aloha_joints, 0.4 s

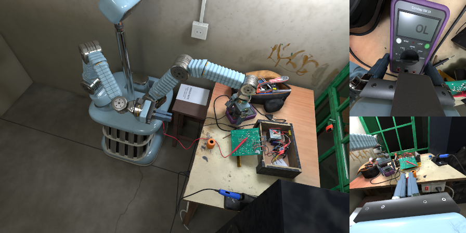R joints -78 36 -29 94 107 47 67, 306 372 898, -9 99 -9, 100 9 0, 8. L joints 70 1 -15 73 2 89 41, 101 669 775, 5 -5 -100, 81 59 0, 94. Torso joints 238. Camera 864 540 1729, -56 -14 -82, -29 96 4
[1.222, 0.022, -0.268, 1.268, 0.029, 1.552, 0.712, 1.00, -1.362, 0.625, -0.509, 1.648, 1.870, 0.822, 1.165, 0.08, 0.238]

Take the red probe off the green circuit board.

[1.217, 0.037, -0.272, 1.139, 0.033, 1.666, 0.718, 1.00, -1.362, 0.625, -0.509, 1.648, 1.870, 0.822, 1.165, 0.00, 0.238]
